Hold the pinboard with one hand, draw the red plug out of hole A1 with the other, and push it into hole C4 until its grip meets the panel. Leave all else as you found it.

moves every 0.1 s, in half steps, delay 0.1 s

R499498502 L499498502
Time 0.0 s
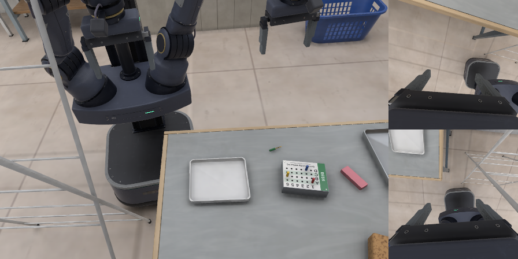C548 R452599385500600500401500483110e400569436 L550613419500600500401500483110e503564481

L497498490497502500500
L498498473493504500500
R496500502 L496498445487506500500
L495500416480510500500
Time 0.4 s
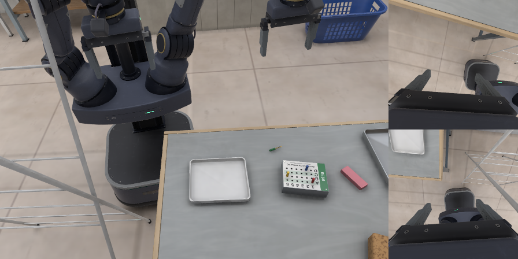C548 R452599385500600500401500483110e400570436 L550612413500600495401499486110e504565478

L495502394476512499500
L496502392476512499500
L496504389473514500500
L496508392473514500500
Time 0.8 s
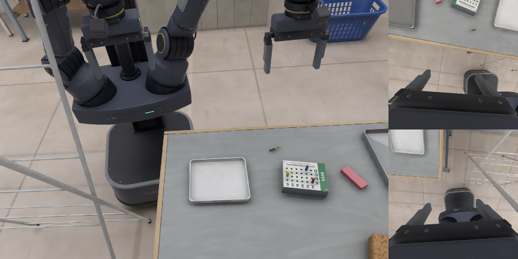C548 R452599385500600500401500483110e400569436 L549614391498598479400497495110e508568468

L495510394474512498500
L495512394476512499500
L495516391473514500500
L497520395473514500500
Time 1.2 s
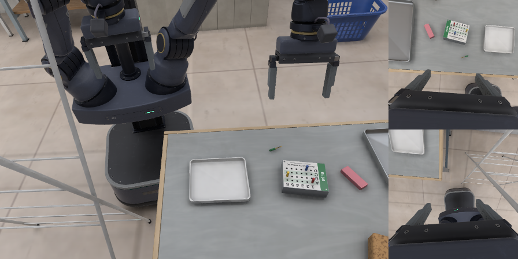C548 R452599385500600500401500483110e400569436 L549616369496593462400497505110e511574457

L496526399473512500500
L495530406476512499500
L496530422478510499500
L497528438483508500500
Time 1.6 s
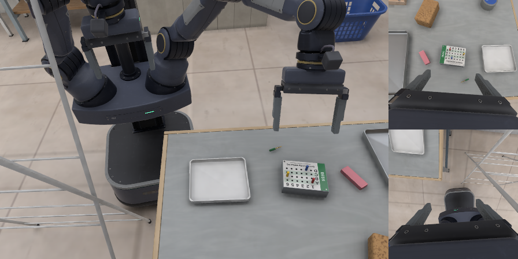C548 R452599385500600500401500483110e400569436 L548623349492585448401499514110e515581448

L499520462487504500500
L497512480493502500500
L498504493496502499500
hold
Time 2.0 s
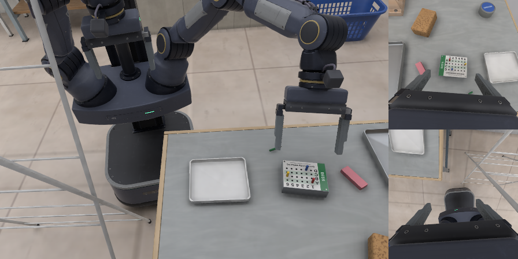C548 R452599385500600500401500483110e400569436 L548626343491582443401500516110e516583446

hold
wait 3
L496496502
L495494504
hold
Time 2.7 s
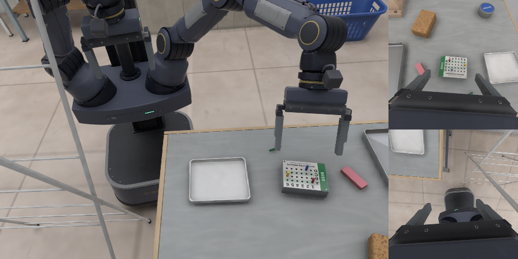C548 R452599385500600500401500483110e400569436 L548626343490582443401500516110e516583446

hold
hold
L498504499500500500495
L498510496
L496522489
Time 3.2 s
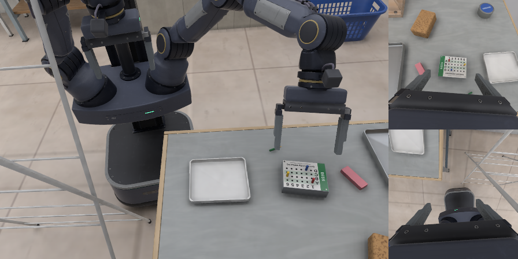C548 R452599385500600500401500483110e400569436 L548626343490582443401500516110e516583446

L495532484
L496540482
L495540484
L495534486
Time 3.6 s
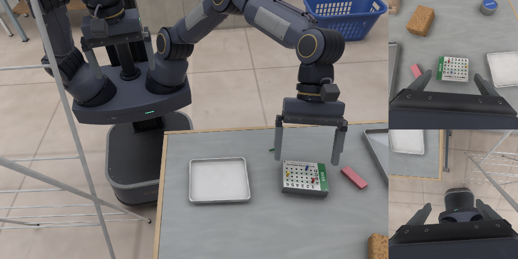C548 R452599385500600500401500483110e400569436 L547633340490582443401500516105e517586443

L494528488
L498518493
L497510498
hold
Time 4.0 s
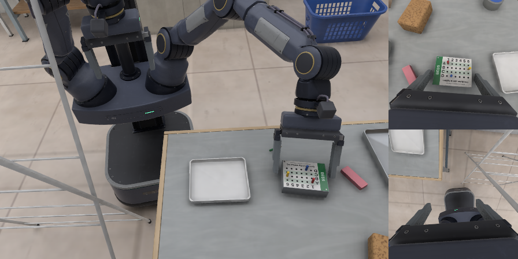C548 R452599385500600500401500483110e400569436 L547639337490582443401500516105e518588441

L497498500
hold
L499498502501500498475
hold
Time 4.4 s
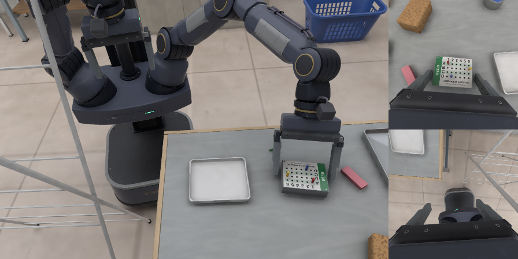C548 R452599385500600500401500483110e400569436 L547639337491582443401500516105e518588441

hold
hold
hold
hold
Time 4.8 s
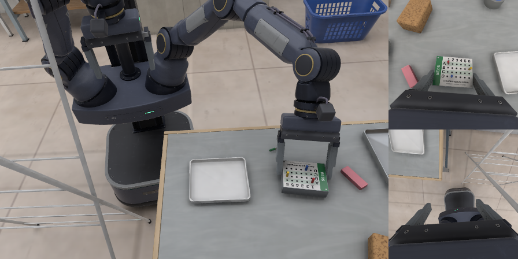C548 R452599385500600500401500483110e400569436 L547639337491582444401500516089e518588441

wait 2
L497494500
L497490500
L496482502500502500500
L494474505500504500500
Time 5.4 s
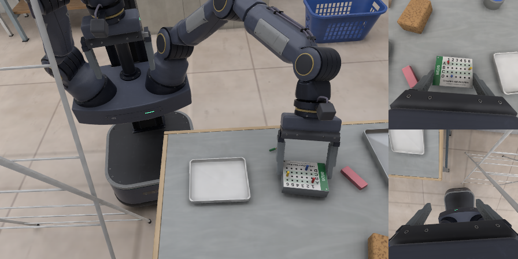C548 R452599385500600500401500483110e400569436 L547638337491582444401500517089e517588441

L488470509499510502500
L480472513499516502500
R504498498498498499460 L471480518500524500500
R515498494495494496460 L463486522500532500500
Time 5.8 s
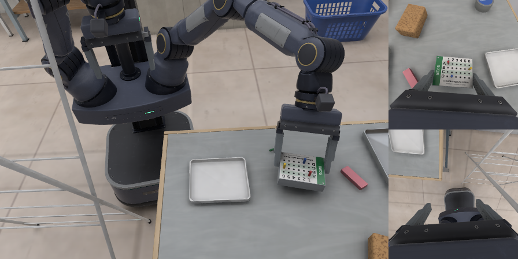C548 R452598385500600500401500483110e400570436 L544633339484582445404500527089e518587442

R532500484490486493460 L460492527500538500500
R552500474484478491500 L460498530500538500500
R565504467481472488460 L458498529500538500500
R569504465481472486460 L460496527500538500500
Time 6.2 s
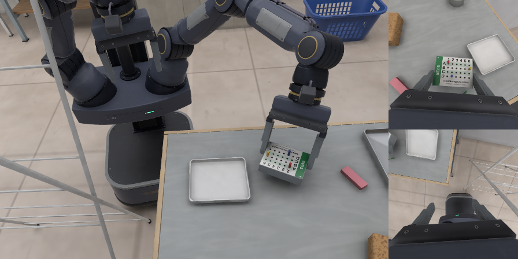C548 R462599380506599491405503469078e406573433 L536633345471582451414500552089e519587444

R569506465479472484460 L458496529500538500500
R569508465478472486460 L458496529499536502500
R568512466480472487465 L460498530499536502500
R568516466480472487500 L460498530500538500500
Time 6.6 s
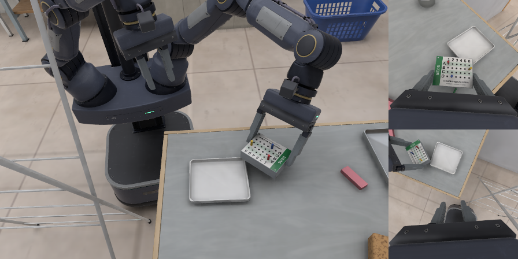C548 R477601373519596480414506450022e412579430 L527633350458582460431500572089e520587445

R565518467481472486500 L461498528500538500500
R566520469479470484500 L460496530500538500500
R566526469479470484500 L462496531500536500500
R563530473478472486500 L460496530500538500500
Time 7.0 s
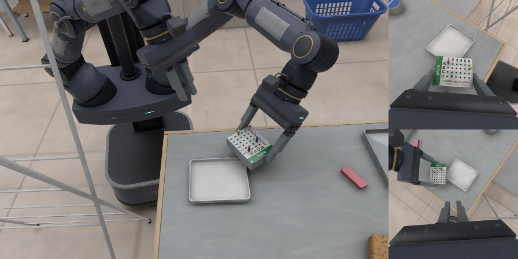C548 R491606366533590472427506432015e416583428 L520633356449582473453500588089e520587445

R558536473480472487500 L463498530500536500500
R552540477481472486500 L463498530500536500500
R543540480482476487500 L464498528500534500500
R531530486486482489500 L469498524500530500500
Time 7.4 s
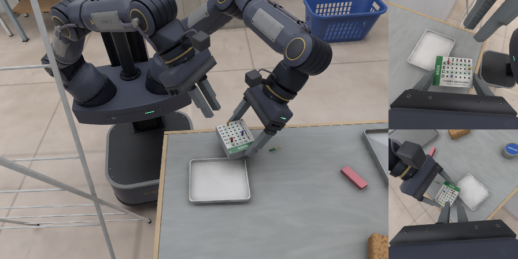C548 R502614360546583468441502419015e415583427 L513633362444582486476500597089e520587444

R520522493490488493500 L480498517500520500500
R510512497495492496500 L487496510500512500500
R502504501 L492496507
hold
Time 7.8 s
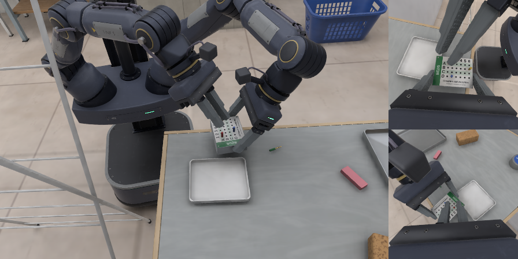C548 R506617359551580468446500416015e415584426 L510633364443582492487500599089e519587443

L499498502500500500500
hold
hold
hold
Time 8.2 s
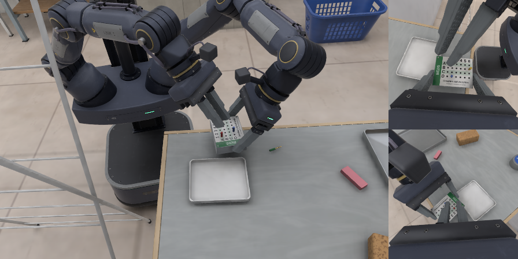C548 R506617359551580468446500416015e415584426 L510633364443582493487500599089e519588443

hold
R495496504
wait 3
R498502503
R496506502
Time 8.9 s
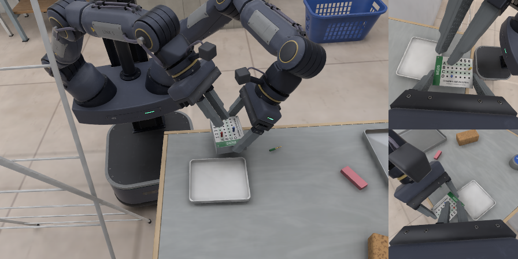C548 R505617359551580468446500416015e414583426 L510633364443582492487500599089e519588443

R496516502
R496522502
R497528500498500499500
R497528500
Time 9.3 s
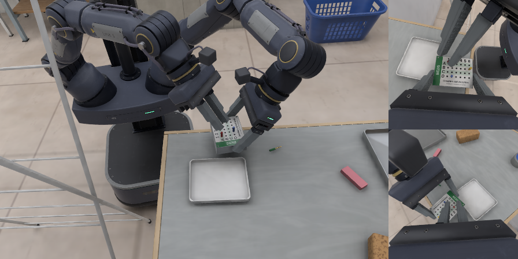C548 R505621359551580468446500416015e413582426 L510633364443582492487500599089e519588443

R497526500
R498522503
R498514503
hold
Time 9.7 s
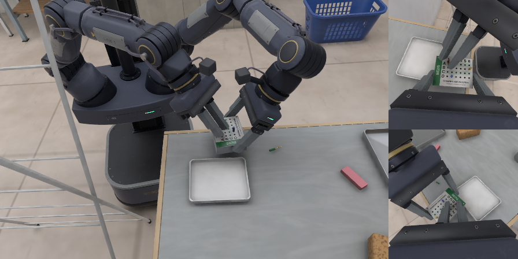C548 R505626359551580467446500416015e413582426 L510633364443582492487500599089e519588443

R497500500
hold
R497500500500500500485
R499498502
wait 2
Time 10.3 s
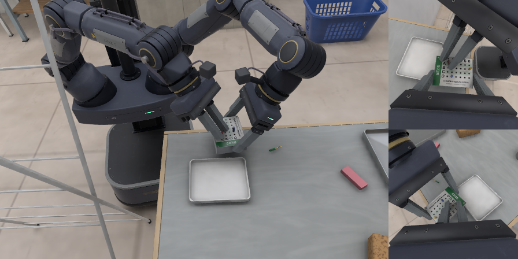C548 R505627359551580467446500416014e413582426 L510633364443582492487500599089e519588443

hold
hold
R496496502
R496494502
R498488503
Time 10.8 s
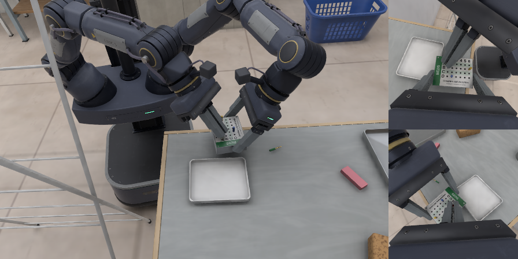C548 R505627359551580467446500416004e413582426 L510633364443582493487500599089e519588443

R499482502
R499474502
R498472503
R496474505
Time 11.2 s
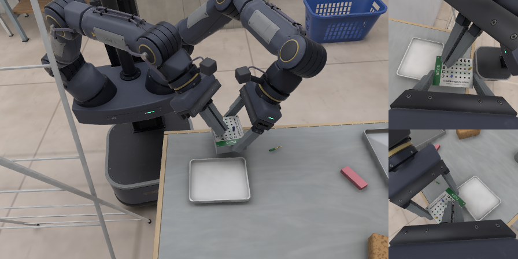C548 R505623359551580467446500416004e413582426 L510633364443582492487500599089e519588443

R498480506
R503482512
R509488524
R513492532
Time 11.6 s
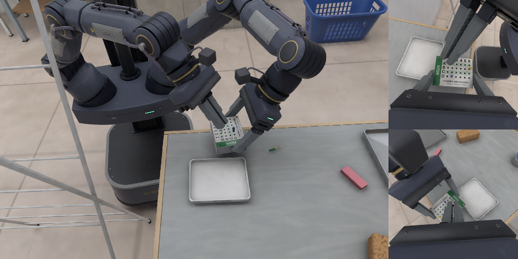C548 R506620361551580467446500416004e414581428 L510633364443582493487500599089e519588443

R514498535
R511502528
R506504519
R501504508
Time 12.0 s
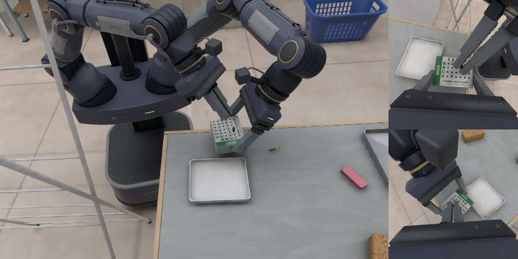C548 R509620367551580467446500416004e414580431 L510633364443582492487500599089e519588443

R499506504
R498504503
R496504502
hold
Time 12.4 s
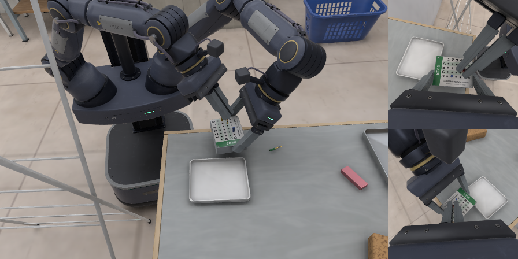C548 R509621367551580467446500416004e414580431 L510633364443582492487500599089e519588443

hold
R499498502
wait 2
R497500500
R497504500
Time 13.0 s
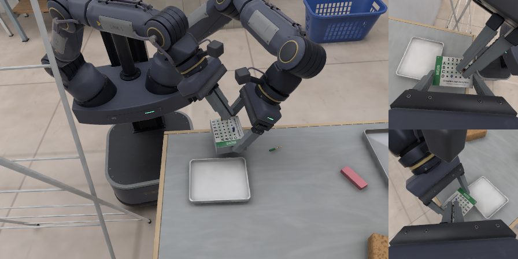C548 R509621367551580467446500416004e414580431 L510633364443582492487500599089e519588443

R499508502
R499510502
R498510503
R496510502
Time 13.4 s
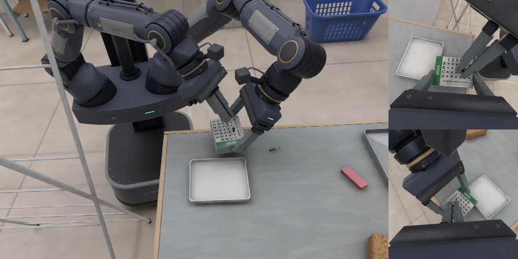C548 R509623367551580467446500416004e414580431 L510633364443582492487500599089e519588443

R496510502
R499512502
R499514502
R499514502
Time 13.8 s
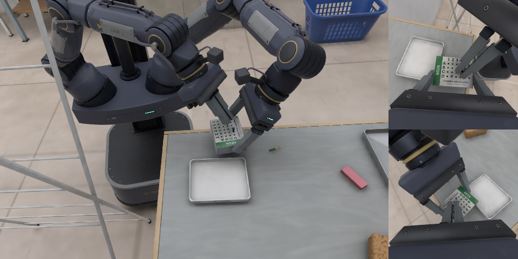C548 R509626367551579467446500416004e414580431 L510633364444582492487500599089e519588443

R496514502
R496516502
R496516502
R499514502
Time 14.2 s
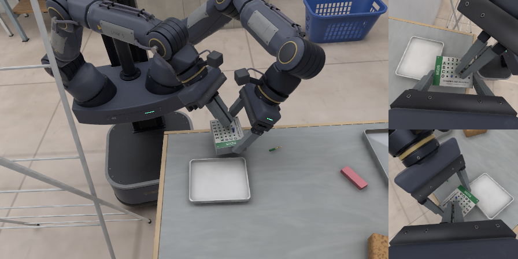C548 R509627367552579467446500416004e413579431 L510633364444582492487500599089e519587443

hold
R499504502
R498500503
R498496503
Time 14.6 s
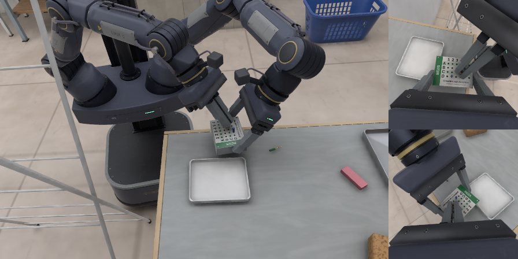C548 R509627367551579467446500416004e414579431 L510633364444582492487500599089e519587443

R499496502
R499496502
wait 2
R499496502500498500510
R499496502500498500509
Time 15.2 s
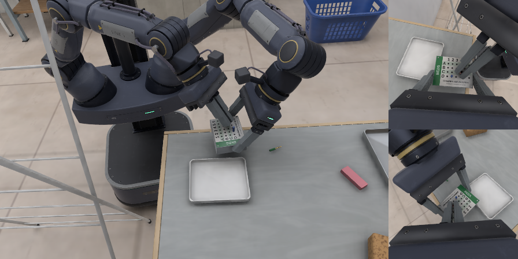C548 R509627367551580467446500416004e414580430 L510633364443582492487500599089e519588443

hold
hold
hold
R496498502
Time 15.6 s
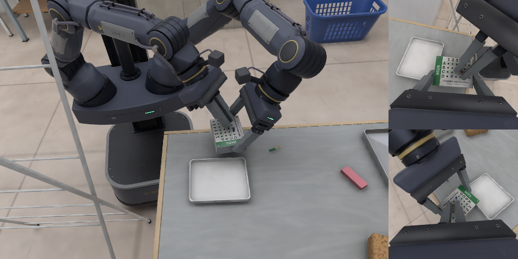C548 R509626367551580468447500415013e414580430 L510633364443582493487500599089e519588443

R496496502
R496492502
R496484502
R495466504
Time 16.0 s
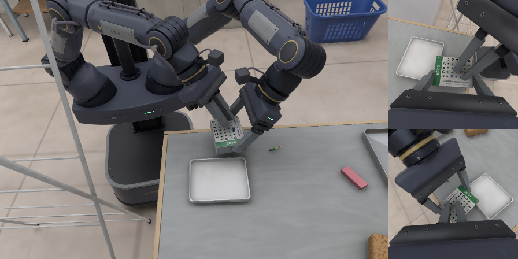C548 R509626367551580468447500415013e414580430 L510633364443582492487500599089e519588443

R491454508
R476454519 L499496502500498500500
R462462527 L502496497500494500500
R456470532 L509498492500486500500
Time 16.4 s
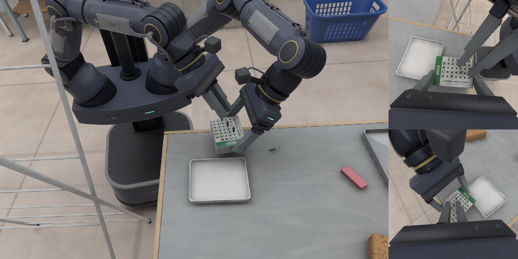C548 R506618369551580468447500415013e410576433 L510633364443582492486500599089e519587443

R460480530 L519498484500478500500
R472488521 L527498480500472500500
R483494512 L531498476500466500500
L533498472500464500500
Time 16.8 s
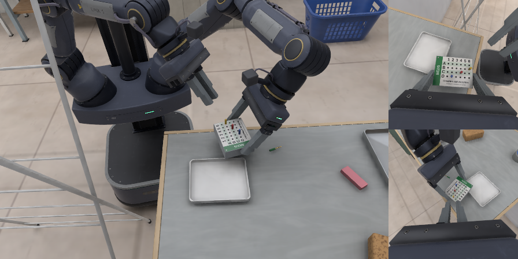C548 R499614374551580468447500415013e403571437 L515633360445582483470499595089e520588444

R496498502 L536496472498462499500
L535498474498462499500
L535498474498462499500
L535498474500464500500
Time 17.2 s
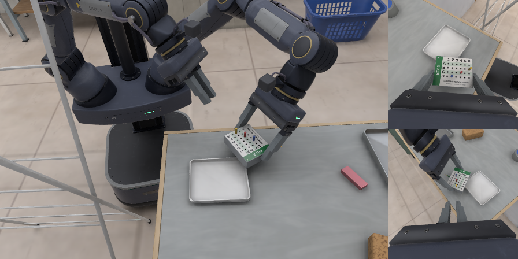C548 R499614375551580468447500415013e403570437 L522633354452582469446500584089e520587445

L536496472500462500500
L535496474500462500500
L535496474498464499500
L536496475498464499500
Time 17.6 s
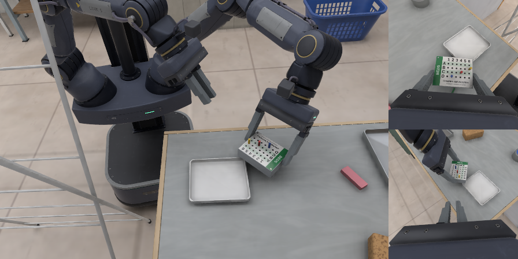C548 R499614375551580468447500415013e403570437 L530633348462582458425499566089e520587445

L536498475498462499500
L536498475500462500500
L536498475500462500500
L538498476500464500500
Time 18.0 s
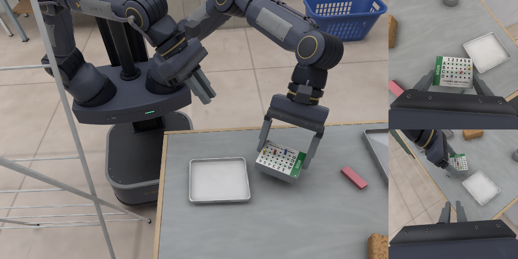C548 R499614375551580468447500415013e403570437 L538633343474582449410499545089e519587443

L536502479498464499500
L532508481498468499500
L524514485498474499500
L514520491500484500500
